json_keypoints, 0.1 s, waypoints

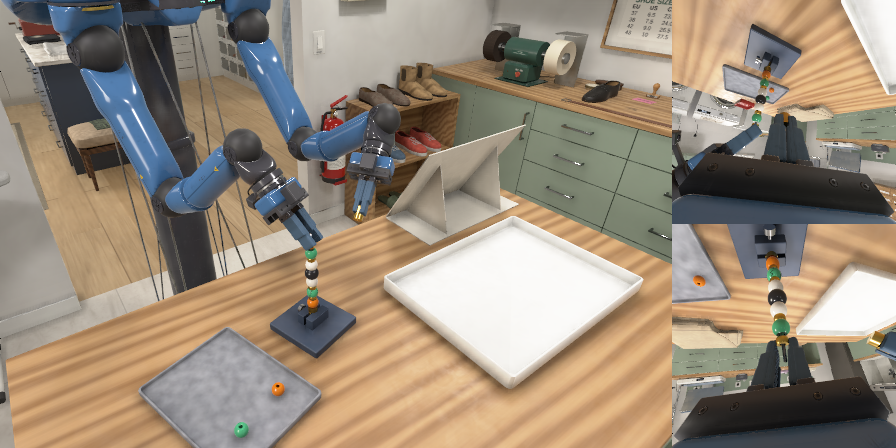R 652 -127 236, 66 15 -73, -22 98 0, 16. L 653 27 242, 27 -69 -67, 93 36 0, 5. Base. Camera 1186 -654 730, -57 64 -52, 75 66 0
{"right": {"points": [572.7, -144.4, 324.4, 656.1, -144.4, 236.2, 648.3, -109.1, 236.3]}, "left": {"points": [620.6, 109.8, 322.6, 664.3, 31.2, 242.2, 641.0, 22.2, 242.2]}, "base": [0.0, 0.0, 0.000]}

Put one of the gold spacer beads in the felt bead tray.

{"right": {"points": [572.4, -144.8, 364.1, 655.5, -141.5, 276.2, 648.9, -112.0, 276.3]}, "left": {"points": [619.8, 109.1, 323.2, 661.2, 29.8, 242.6, 642.5, 22.5, 242.7]}, "base": [0.1, -0.5, 0.000]}
